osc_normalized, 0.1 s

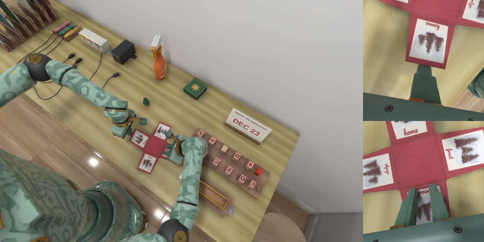R 501 -155 893, -20 54 -81, 94 35 0, 20. L 439 8 947, -1 0 -100, -93 -35 1, 0. Base. Camera 337 -372 1734, 34 28 -90, 66 -75 1

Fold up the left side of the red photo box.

[0.000, 0.000, 0.000, 0.000, 0.000, 0.000, 0.64, 0.018, -0.042, 0.075, 0.000, 0.000, 0.000, 1.00, 0.000, 0.000, 0.000]
